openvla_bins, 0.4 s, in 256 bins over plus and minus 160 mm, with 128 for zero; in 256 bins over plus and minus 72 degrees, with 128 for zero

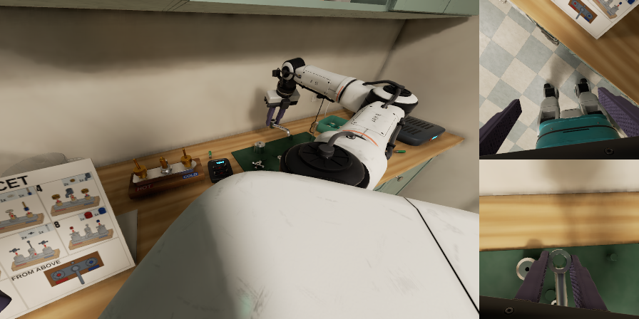R 157 -179 765, -9 49 87, 97 -15 19, 35. L -231 156 79, 0 77 64, 32 -60 73, 128. Base. Head -71 39. Camera 495, 0 -77 -63

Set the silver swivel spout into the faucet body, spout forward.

54 141 94 126 129 128 0 128 128 128 128 128 128 255 128 128 128 128 128
